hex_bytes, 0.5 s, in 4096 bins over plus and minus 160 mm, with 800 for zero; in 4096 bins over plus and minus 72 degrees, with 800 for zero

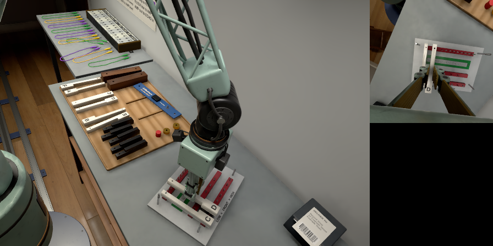R 109 645 390, 1 100 0, 54 0 84, 13. Base. Camera 732, 9 69 72, 99 -13 0

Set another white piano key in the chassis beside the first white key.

7F680886380A809800F46800800800
